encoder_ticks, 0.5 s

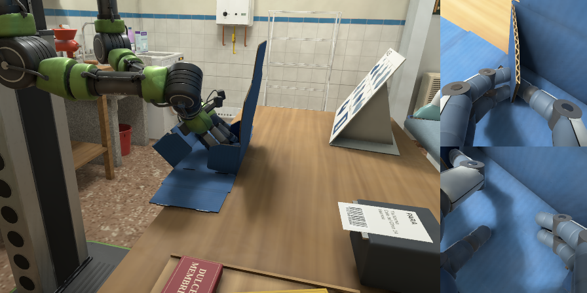R joints -9 4 86 46 -92 40, 523 -33 883, 43 35 -84, 72 -68 9, 52, tips 0 -35 146, 12 32 147, -12 35 147. L joints -33 -6 90 -34 -32 158, 537 78 887, 61 45 -65, 56 -82 -4, 0, tips 0 5 144, 12 -9 145, -12 -8 147. Torso joints 740. Base. Camera 715 -779 1206, -23 90 -37, 97 25 3
1947,2094,3028,2570,1002,2498,52,0,-35,146,12,32,147,-12,35,147,1670,1985,3068,1657,1682,3847,0,0,5,144,12,-9,145,-12,-8,147,740,0,0,2048

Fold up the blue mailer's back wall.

1943,2097,3011,2556,1016,2493,47,0,-32,146,12,33,146,-12,33,147,1682,1990,3041,1674,1708,3837,0,0,-17,131,12,10,137,-12,11,137,739,0,0,2048
